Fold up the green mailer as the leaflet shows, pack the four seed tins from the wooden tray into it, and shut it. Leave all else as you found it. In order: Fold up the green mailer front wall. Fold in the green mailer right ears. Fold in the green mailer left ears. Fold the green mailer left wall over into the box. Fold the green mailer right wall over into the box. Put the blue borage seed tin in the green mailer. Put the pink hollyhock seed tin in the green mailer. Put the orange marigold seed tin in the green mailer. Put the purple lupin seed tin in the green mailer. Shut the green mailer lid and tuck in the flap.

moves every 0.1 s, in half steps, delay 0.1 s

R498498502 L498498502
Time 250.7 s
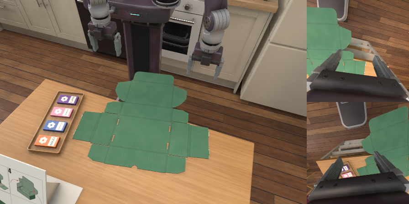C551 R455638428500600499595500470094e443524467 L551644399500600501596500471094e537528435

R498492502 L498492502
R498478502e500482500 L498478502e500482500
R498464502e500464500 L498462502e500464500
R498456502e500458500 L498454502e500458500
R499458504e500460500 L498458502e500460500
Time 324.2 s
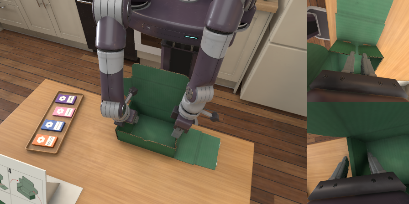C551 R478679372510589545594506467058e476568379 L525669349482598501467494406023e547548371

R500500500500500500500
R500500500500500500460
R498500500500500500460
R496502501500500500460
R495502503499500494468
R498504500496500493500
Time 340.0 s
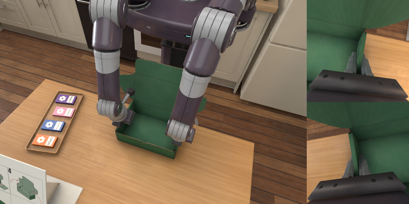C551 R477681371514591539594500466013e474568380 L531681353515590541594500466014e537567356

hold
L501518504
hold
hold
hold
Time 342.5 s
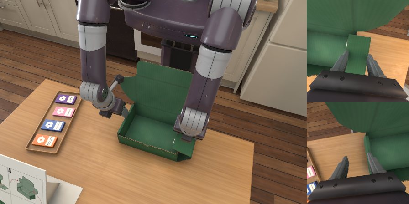C551 R469665369515593534594497466058e468553384 L535664346510593535594503466055e543551356

R500480502 L509486502
R493466504501506506500 L508466500498506498500
R450476515495534513500 L521450491492528520500
R401496525490564519500 L535444484488552541500
R377506527488578521500 L542444479487562552500
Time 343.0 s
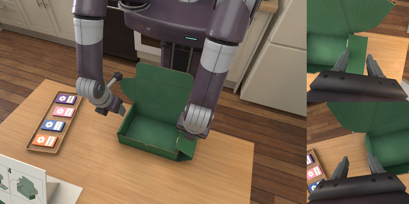C551 R465661369514594532589502455057e466548386 L538659344508594533590507457054e546543358

R372510524489580523500 L542446477487564554500
R372512522487580523500 L542444479487566554500
R372510524487580523500 L539442490485566554500
R371510526487582525500 L528440514479564554500
R374514525489578523500 L516438544475562553500
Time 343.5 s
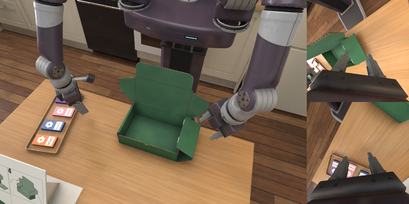C551 R430663376512599510534506406057e443546398 L549643338475594525538533414054e567530362

R404534521492558518500 L501438571472558549500
R437552514495538513500 L490442588471552547500
R469542507496518509500 L484444596471548545500
R490522502 L485448593472544541500
L493468561483528526500
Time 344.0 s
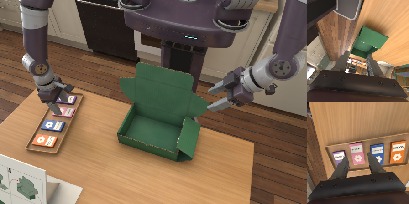C551 R408673380501600500487500401057e432555404 L548625359444580521474507404054e578516381

L499488523
R502500500
R502500500500502500500
hold
R500498502500500500500
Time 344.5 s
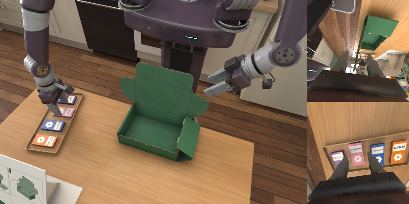C551 R408673380500600500487500401057e432555404 L547622364440577522466500406054e579516382

hold
L503500505
L503500505
L503498505
hold
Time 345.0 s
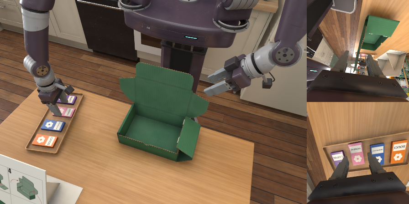C551 R408673380500600500487500401057e432555404 L548622365440576522466500406054e579516382

hold
hold
R518454498502490498500 L523520454513478483504
R541416493503476493500 L545542406525454466500
R578428483508454488500 L554552388530444461500
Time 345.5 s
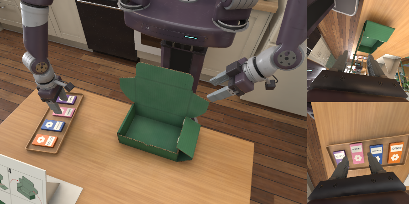C551 R410667380501600501492501400057e433552404 L551625358444580521477509403058e579517380

R609462476513436483500 L551556393533440462500
R621478474512428479500 L526564423540434469500
R622482476511424477500 L497576456546426478500
R620482478511424477500 L469584488548424487500
R620482478514426479500 L455584508549422498500
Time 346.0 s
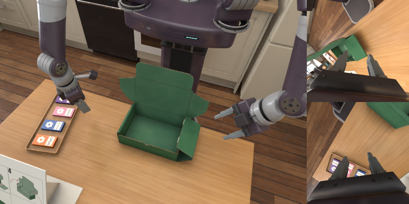C551 R440658373512598516552507415057e449542396 L557643337454586525541545420058e580532361

R620480478514426479500 L450586517549422502500
R616486479511428477500 L448586517547426500500
R592514482508442482500 L450574517529454500500
R563538488507460486500 L457556518508482500500
R530540498504480491500 L470532513
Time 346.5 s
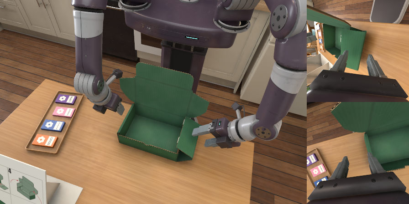C551 R468658366512593534592502462057e468545386 L544665341441576526572565474058e577555351

R509530502499494496500 L486514509
R501522504 L495502505
R500518502
R500512502
hold
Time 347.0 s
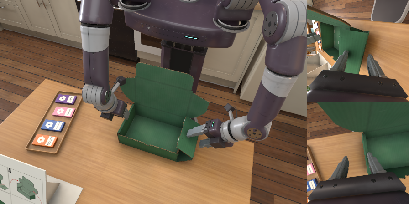C551 R471664366513593535594499467057e470553383 L541668342440576525572564475058e575559351

hold
hold
hold
L498498500
L496498499
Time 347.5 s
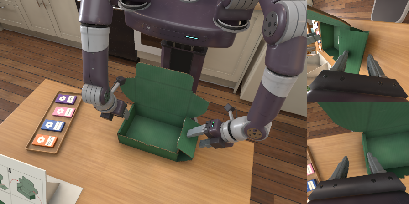C551 R471664366514593535594498467057e470553383 L541669342440576525572564475058e575559351

hold
hold
R498510502 L483500508503504495500
L468500513506508489500
L466494515510512479500
